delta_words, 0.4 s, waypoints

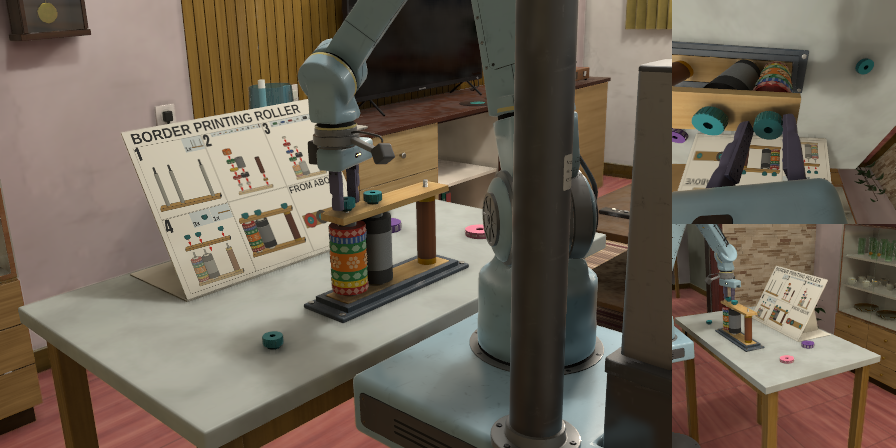R -11 313 1127, 0 100 0, -52 0 -86, 36. Base. Camera 489, -2 30 96, 100 5 0

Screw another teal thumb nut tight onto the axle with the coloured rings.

R right 14 near 2 ccw 51 B500500500
